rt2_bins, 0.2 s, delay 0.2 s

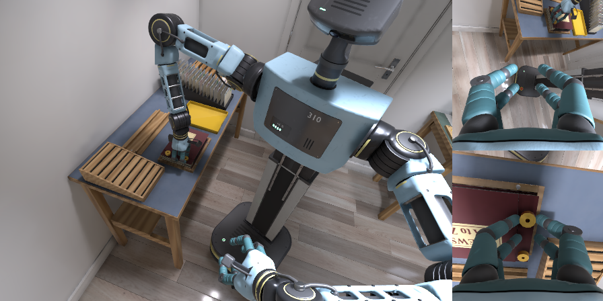R 209 -398 863, 0 0 -100, 87 49 0, 21, tips 18 -18 131, 19 19 131, -19 19 131, -19 -18 131. L 453 80 1113, -24 -63 -74, -90 -14 41, 31, tips 19 24 131, 19 -23 131, -19 -23 131, -19 23 131. Base. Camera 638 140 1667, -56 -39 -73, -66 74 11

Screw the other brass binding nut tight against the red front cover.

0 124 127 127 128 128 64 246 128 132 127 128 122 126 128 121 126 128 134 126 128 128 128 128 128 128 185 128 128 128 128 128 128 128 128 128 128 128 128 128 128 128
